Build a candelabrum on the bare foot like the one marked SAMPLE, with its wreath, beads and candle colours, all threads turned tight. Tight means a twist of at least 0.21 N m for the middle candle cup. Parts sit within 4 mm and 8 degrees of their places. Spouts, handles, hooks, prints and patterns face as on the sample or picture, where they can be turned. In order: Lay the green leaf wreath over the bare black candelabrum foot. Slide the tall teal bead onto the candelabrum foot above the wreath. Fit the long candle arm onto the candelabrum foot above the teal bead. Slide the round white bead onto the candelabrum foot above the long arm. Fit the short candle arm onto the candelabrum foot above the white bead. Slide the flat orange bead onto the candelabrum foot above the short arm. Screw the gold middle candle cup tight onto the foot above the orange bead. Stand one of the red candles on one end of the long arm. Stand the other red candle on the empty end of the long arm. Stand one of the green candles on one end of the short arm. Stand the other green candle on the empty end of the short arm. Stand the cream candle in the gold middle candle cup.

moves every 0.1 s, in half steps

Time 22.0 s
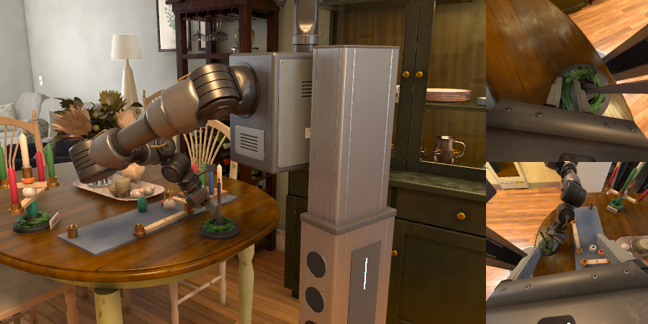C514 R480550604449560438416483552110e574528655 L480626568559580512521499402021e403564511

hold
hold
hold
L500500500500500500500
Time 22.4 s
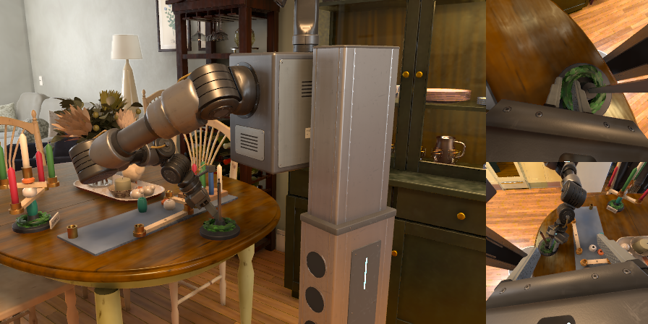C514 R480550604449560438416483552110e574528655 L480626568559580512521500402020e403564510

hold
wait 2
R500500500500500500460 L500500500500500500507
R500500500500500500460
R500500500500500500460
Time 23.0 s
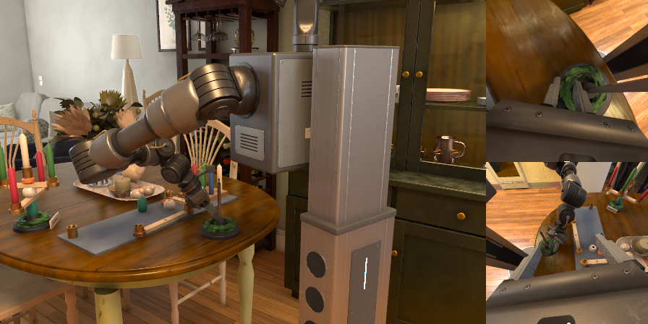C514 R480550604449560438416483552097e574528655 L480626568559580512521500402027e403564510

R500500500500500500460
R500500500500500500460
hold
hold
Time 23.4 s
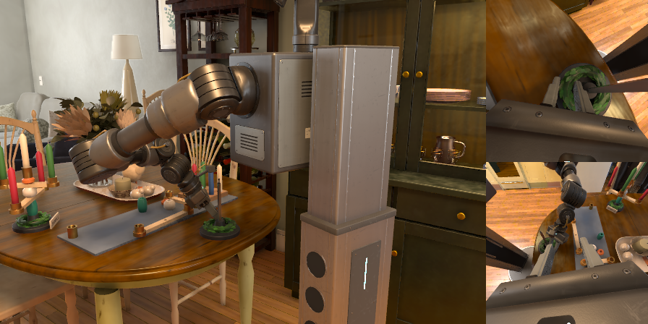C514 R480550604449560438416483552050e574528655 L480626568559580512521500402027e403564510

hold
L500492500
L500474500
L498450501500498500500
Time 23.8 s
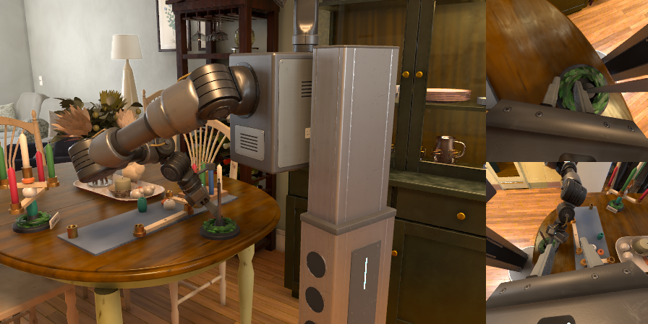C514 R480550604449560438416483552050e574528655 L480623568559580512521500402027e403563511

L492426502500494500500
L479418499500488500500
L457436500500476500500
R495504498500502500500 L437462501502466499500
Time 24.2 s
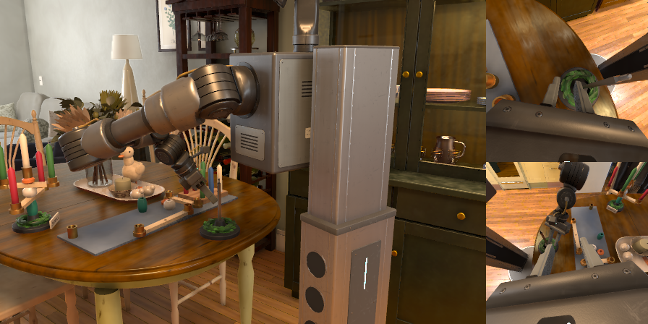C514 R480550604449560438417483552050e574528655 L474610568557580519532500405027e398556508

R476518497499508498500 L428476501502460499500
R453538496498518496500 L427478502502458499500
R427560495496528497500 L427478502502458499500
R413572494496534497500 L425480503502460499500
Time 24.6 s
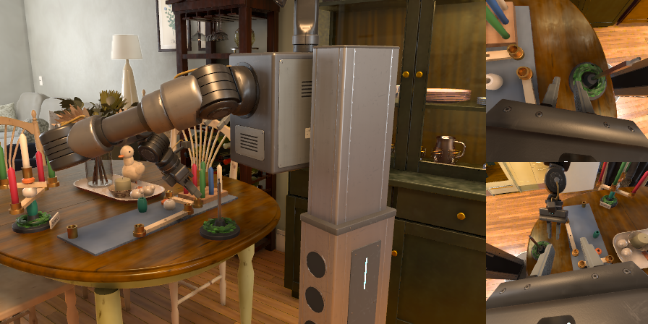C514 R470558603443560444424486563050e569533653 L460606569550579535557501418027e394551494

R404580494495536496500 L427480502502460499500
R401582493495538496500 L426480500502460499500
R399584492495538496500 L426480500502458499500
R401582493495540496500 L424478501502460499500
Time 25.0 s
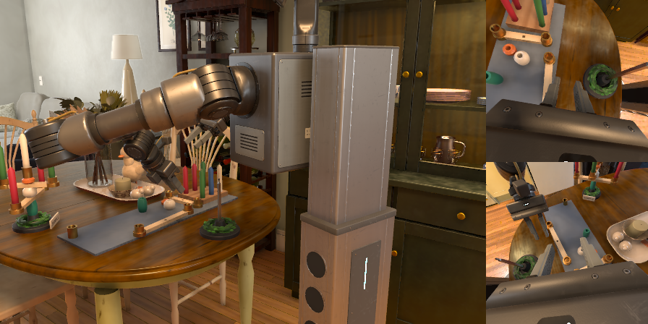C514 R451574602433560457440491580050e558544647 L446602569539578548577501436027e393547482

R402580495495540496500 L426478500502460499500
R402582495495540496500 L423478500502460499500
R402584495495538496500 L425480499502458499500
R401584493496538497500 L423478500500458500500
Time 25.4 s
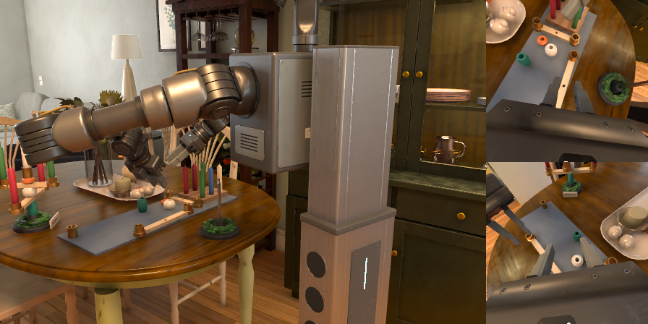C514 R433590601426562473462495592050e545554638 L431598569525578558591501459027e392543472

R402582495498538496500 L425478499500460500500
R405582495497540495500 L425478499502460499500
R405580495495540496500 L422478498502458499500
R416574494496536497500 L424480497502460499500
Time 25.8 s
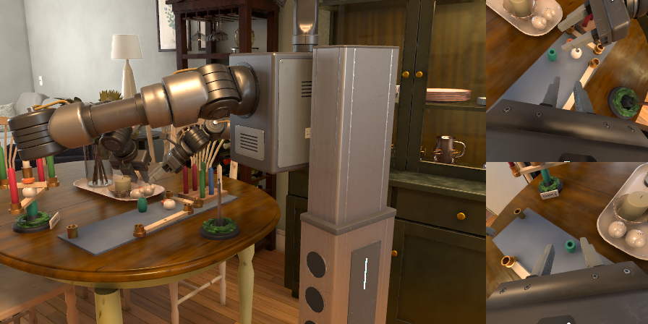C514 R414605600424564490486499599050e531560624 L416593569509577563599500485027e392539467

R436566495499526498500 L424480497501460502500
R462550500499518498500 L433480497501464502500
R482532500 L445482499500470500500e497484495
R494514501 L463488499502480499500e500488496
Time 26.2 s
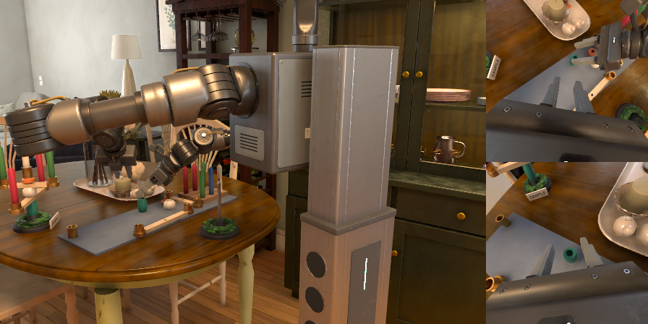C514 R407614599424564497496500600050e523563613 L404590568495577564600500507027e392536464

L482494500500490500500e498494496
L496498500500496500500e499500498
R500500500 Le499498503
hold
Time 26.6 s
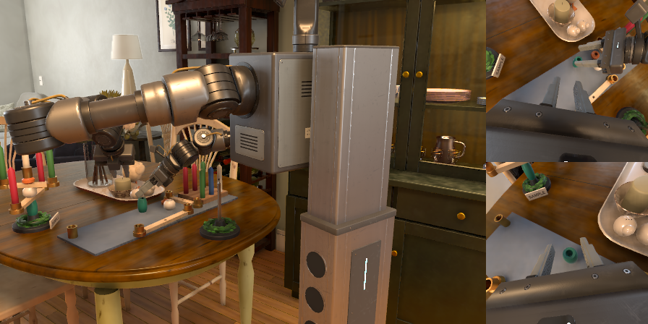C514 R407615600424564497496500600050e522563612 L402590568493577564599500510027e392535464

hold
hold
hold
R502514499
R502530499
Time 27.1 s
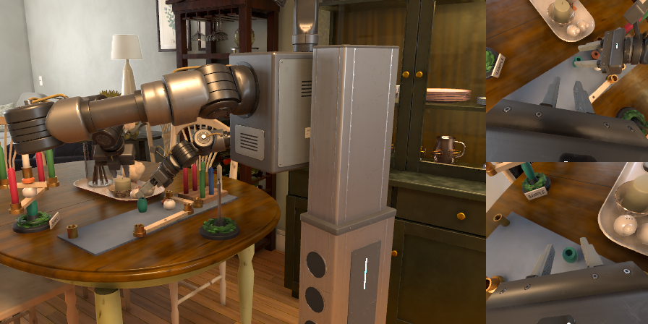C514 R407616599424564497496500600050e522563612 L403590568493577564599500510027e392535464

R504546498 L500500500
R503550501
R503546501
R501538502
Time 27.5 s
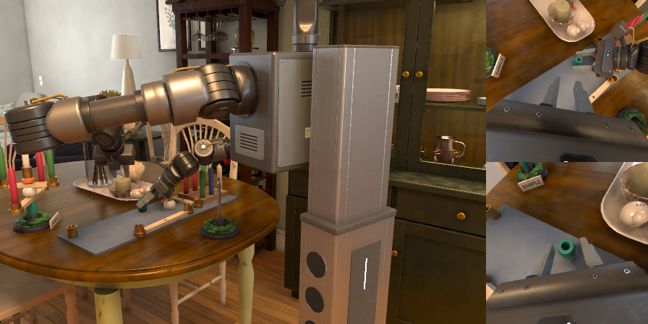C514 R408625599424564497496500600050e522567609 L402590568493577564599500510027e392535464

R500522500
hold
hold
hold
R501500502500500500475
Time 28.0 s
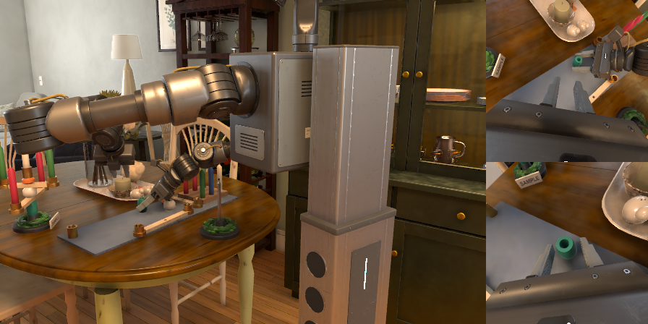C514 R407627599424564497496500600050e522568607 L402590568493577564599500510027e392535464

hold
hold
hold
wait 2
R502488499500500500493
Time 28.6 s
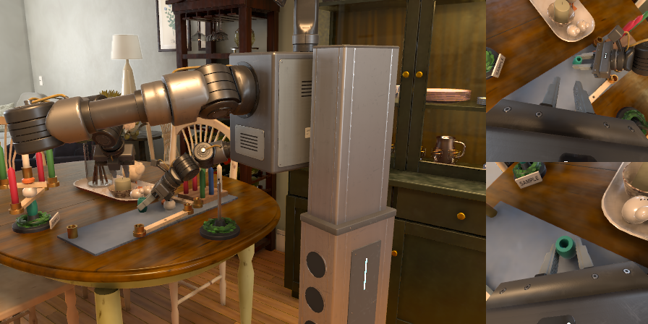C514 R407627600424564497496500600031e522568607 L402590568493577564599500510027e392535464

R502468499500500500504
R506442495501498502500
R519418488500494500500
R541412474500488500500e538490555
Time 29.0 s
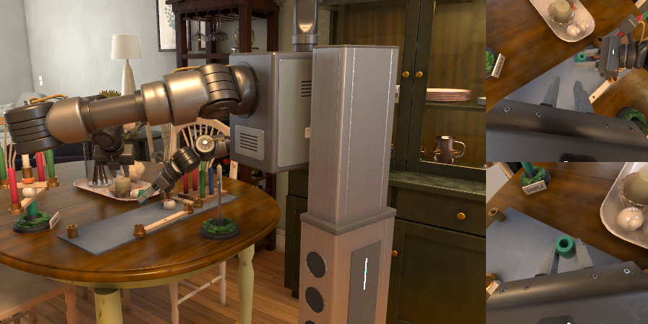C514 R409618598423564496495500600031e524565613 L402590568493577564599500510027e392535464

R565424461500482500500
R586442448500476500500
R595452444499472498500
R597456440499472498500
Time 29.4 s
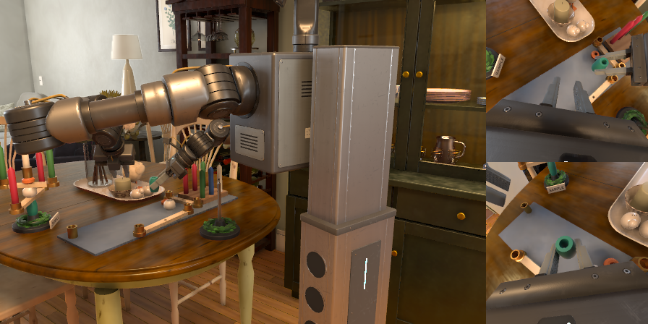C514 R423605590424564486482499598031e534565623 L403590568493577564599500510027e392535464

R599458439497472499500
R599458439498470501500
R600460441499470498500
R599458439499470498500
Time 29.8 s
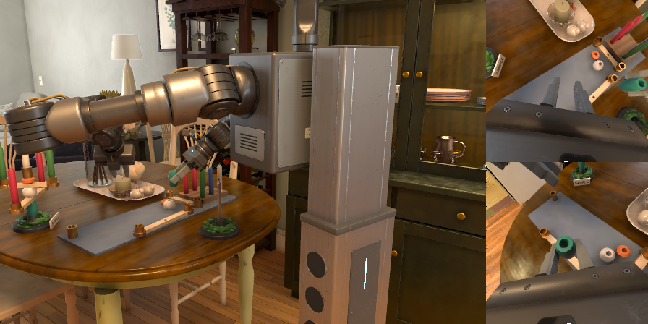C514 R442597578428564472464499593031e543564631 L403590568493577564599500510027e392535464

R599458439499472498500
R599458439500472500500
R599458439499472498500
R600458441499472498500
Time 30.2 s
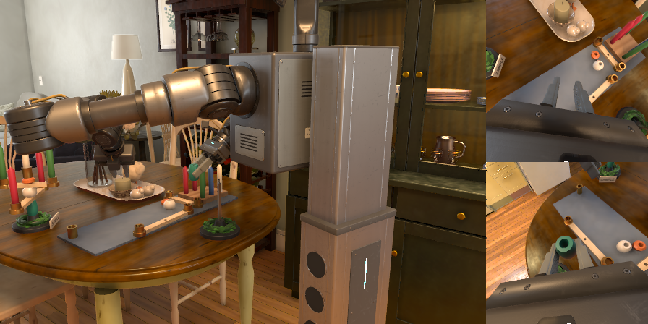C514 R461588567434564460448499585031e549561636 L402590568493577564599500510027e392535464

R598458442499472498500
R586468448499474498500
R567484460499480498500
R541500474499488498500
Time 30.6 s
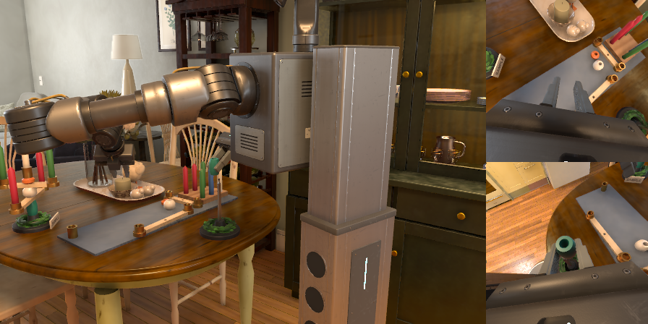C514 R477582557442564450435500576031e551556640 L403590568493577564599500510027e392535464

R520508487
R507508496500498500500
R502504499
hold
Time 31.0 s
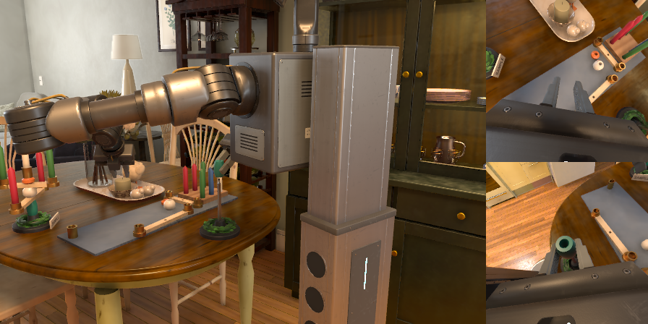C514 R480583556443564449433500574031e552557640 L402590568493577564599500510027e392535464

hold
R498512501
R496524502
R498534501
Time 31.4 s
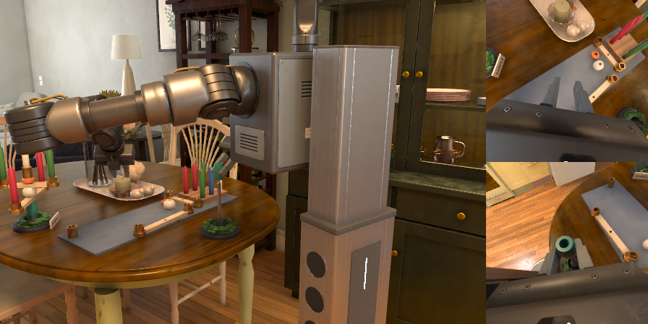C514 R479586556443564449433500574031e552559639 L402590568493577564599500510027e392535464

R500536500
R500546500
R500556500
R500564500
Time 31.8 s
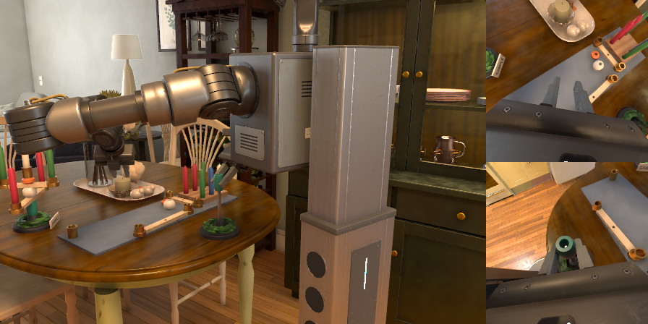C514 R479596556443564449433500574031e557567636 L403590568493577564599500510027e392535464

R500568500
R500572500
R500572500
R500570500
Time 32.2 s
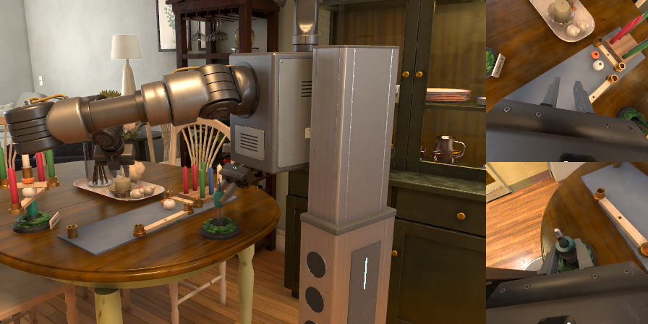C514 R479609556443564449433500574031e564578632 L403590568493577564599500510027e392535464

R501566502
R501554502
R500540500
R500522500
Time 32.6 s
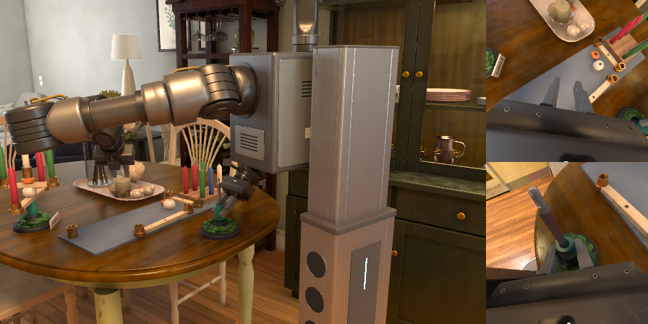C514 R479619556443564449433500574030e569584627 L402590568493577564599500510027e392535464

R500508500
hold
hold
R500500500500500500514
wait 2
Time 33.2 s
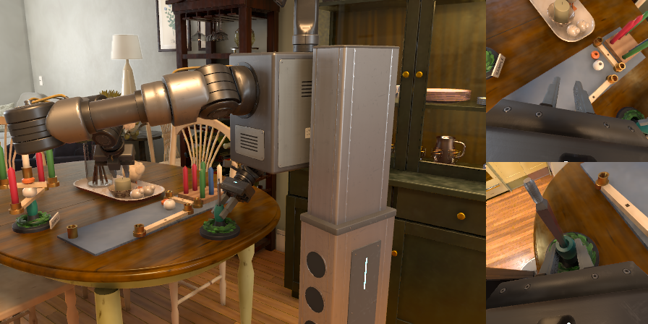C514 R479619556443564449433500574033e569584627 L403590568493577564599500510027e392535464

hold
hold
hold
R506492503
R515478512
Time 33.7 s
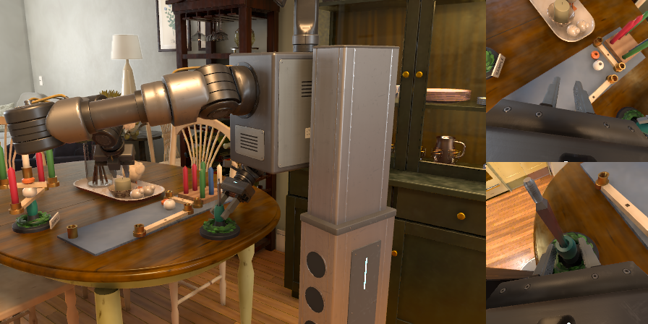C514 R479619556443564449433500574044e569584627 L402590568493577564599500510027e392535464

R522458529500498500500
R528442549
R507448562501494497500
R469474570504492495500
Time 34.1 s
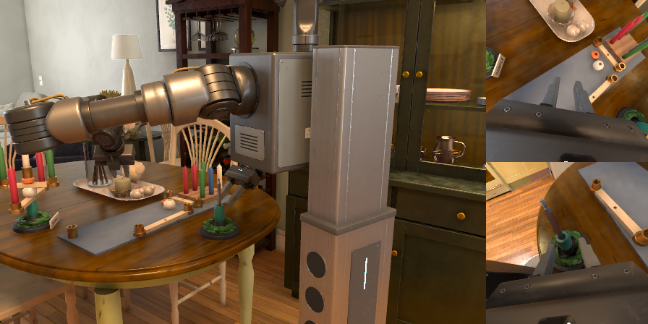C514 R483610564444565448432500573044e572576635 L403590568493577564599500510027e392535464

R431502566506488495500
R407518555506486495500
R399524539506486495500
R396524525508486494500
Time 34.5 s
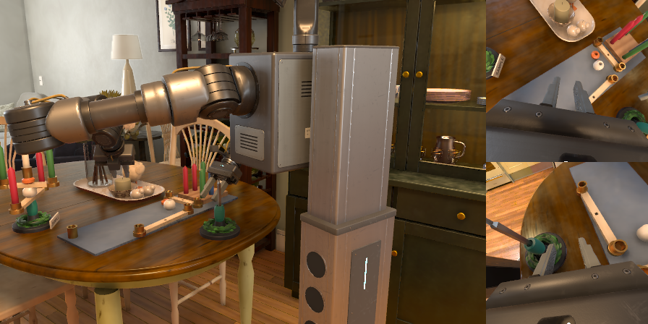C514 R468612575451568446426500567044e558569636 L402590568493577564599500510027e392535464

R395524510508486494500
R394524497509486495500
R396524482509486495500
R401524471509488495500
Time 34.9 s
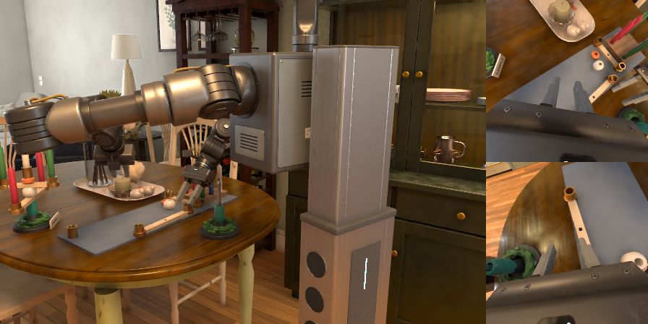C514 R448617575459573445419500559044e535561627 L402590568493577564599500510027e392535464

R415524468507490496500
R440526472505494497500
R465524485
R486518494
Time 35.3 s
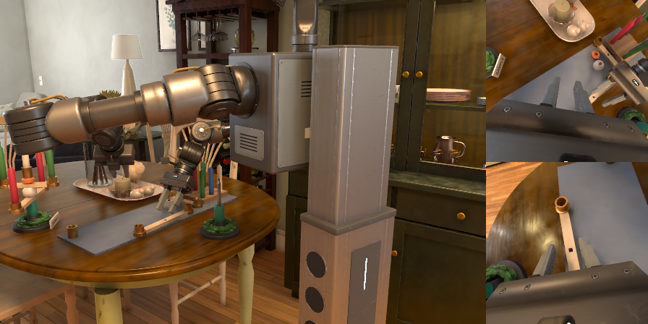C514 R434621570464575445416500555044e519555615 L402590568493577564599500510027e392535464

R498510501500500500500
R501504502
hold
hold
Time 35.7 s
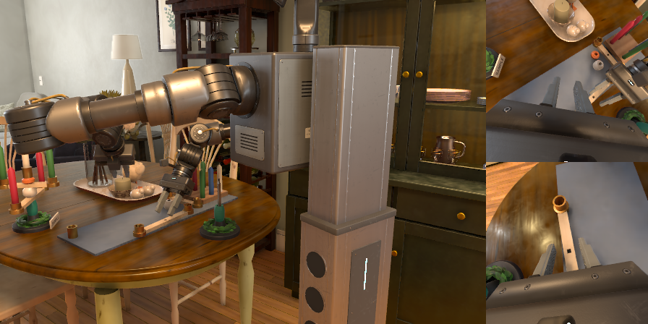C514 R434623570464575445416500555044e519556613 L403590568493577564599500510027e392535464

hold
R502514499500500500495
R503528501
R502536499
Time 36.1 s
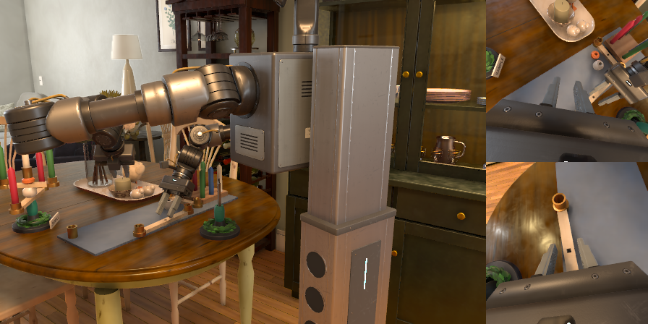C514 R434625570464575445416500555039e518557613 L403590568493577564599500510027e392535464

R500534500
R500522500
hold
hold
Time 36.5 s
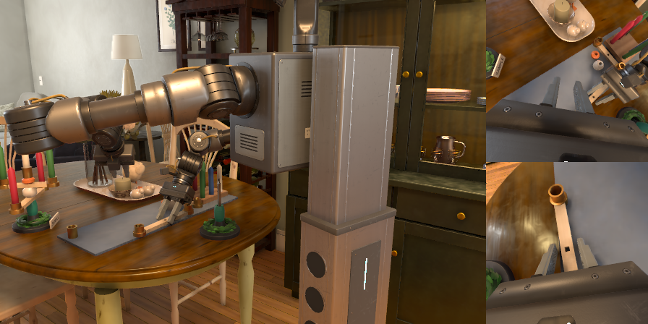C514 R434630570464575445416500555039e518558610 L402590568493577564599500510027e392535464

hold
R500500500503500501476
hold
R500500500500500500500
hold
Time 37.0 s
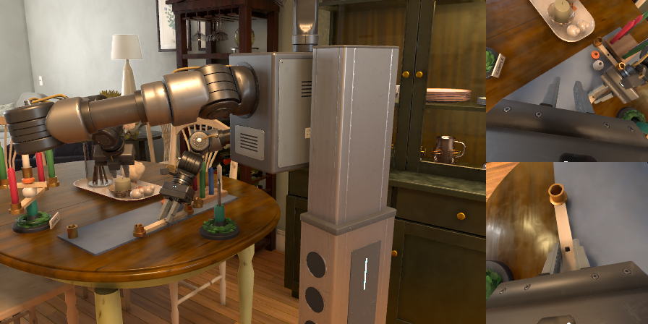C514 R434630570464576446416499555023e518558611 L402590568493577564599500510027e392535464

hold
hold
R502488499500500500490
R502468499
R500438500
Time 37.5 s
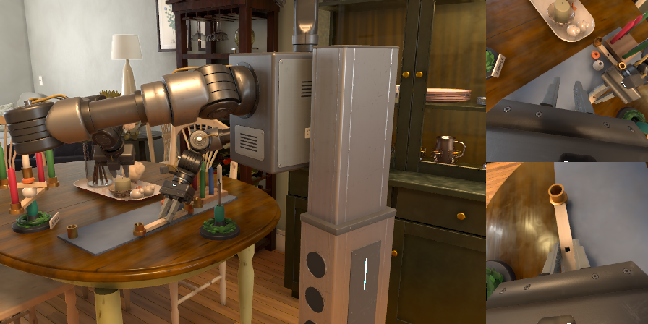C514 R434628570464576445416500555023e518557612 L402590568493577564599500510027e392535464

R500410500
R508394498500502500500
R521390493500504500500
R544400486498506501500e535488549
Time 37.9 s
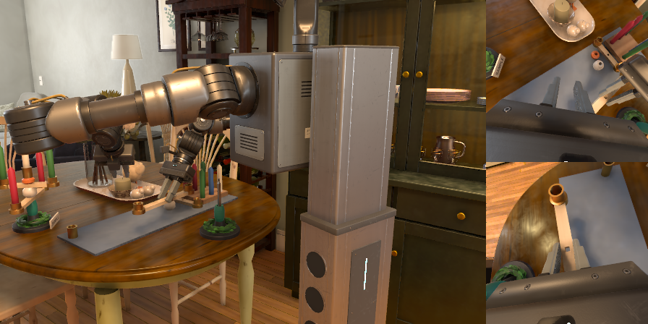C514 R436609569463576446417499556023e521550620 L402590568493577564599500510027e392535464

R568416478498510501500
R586434475498514501500
R597448470497516499500
R602456467497518499500
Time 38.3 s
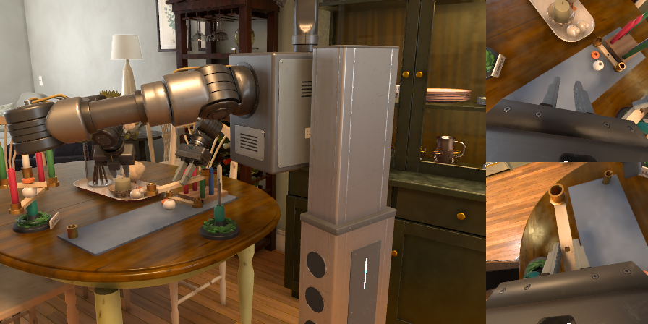C514 R450595565458575450422499563023e532552629 L403590568493577564599500510027e392535464

R604458466499518498500
R603458469499518498500e538480539
R601458470499516498500e526460536
R590468473499514498500e516456530
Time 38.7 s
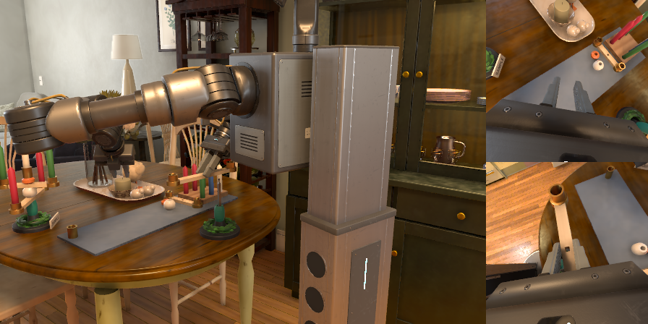C514 R470587559452575455431499573023e539550636 L402590568493577564599500510027e392535464

R571484476499510498500e508462520
R544500484499506498500e505472513
R519508492e504486507 L500500500
R505508497
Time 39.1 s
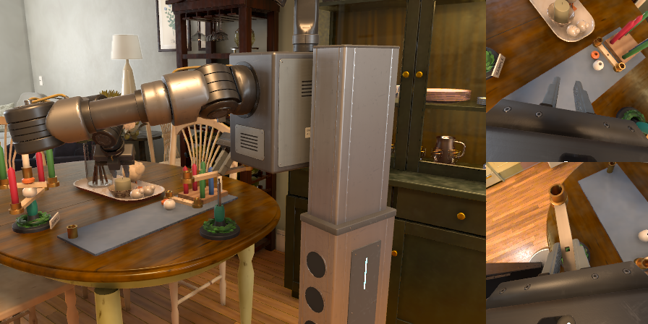C514 R480585556450575457435500576023e540545639 L403590568493577564599500510027e392535464

hold
hold
hold
R500510500500502500500
R499518503
